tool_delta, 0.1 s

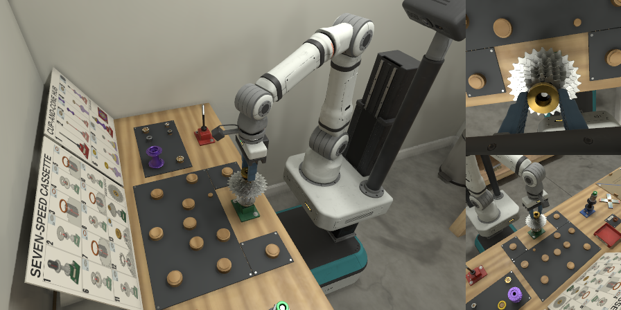R 59 596 617, 0 100 0, -30 0 95, 38. Camera 762, 2 66 75, 100 -3 0

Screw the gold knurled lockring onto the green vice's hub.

R500501502500500500491
